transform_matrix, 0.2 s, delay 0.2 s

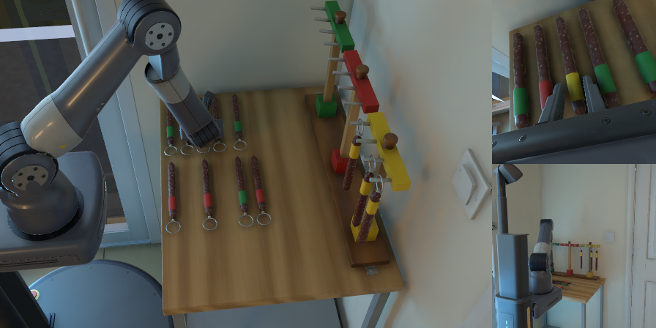R 417 312 20, 0 71 -71, 100 0 0, 29. Base. Camera 412 -746 1078, 8 65 -75, 99 -11 1
matrix: -0.002 1.000 0.000 0.417 0.705 0.002 0.709 0.312 0.709 0.001 -0.705 0.020; gripper: 0.029
base: 0.000 0.000 0.000

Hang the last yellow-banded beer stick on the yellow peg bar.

matrix: -0.003 1.000 0.001 0.417 0.705 0.001 0.709 0.312 0.709 0.002 -0.705 0.019; gripper: 0.015
